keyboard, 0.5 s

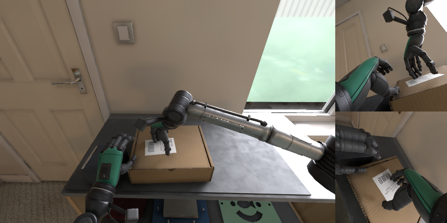R -25 392 369, 7 99 -10, -51 12 85, 70, tips 15 6 124, 21 90 125, 6 92 125, -13 88 122, -27 88 109. L -125 372 337, 28 41 87, 11 88 -45, 52, tips 16 -13 125, 21 -80 125, 4 -81 125, -12 -80 122, -28 -82 110. Base. Camera 1302, 0 55 84, 100 1 0

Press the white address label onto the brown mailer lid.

R> a25 r7 s17 x3 index 0 -2 0 middle -2 -4 0 L> z6 thumb -2 2 -1
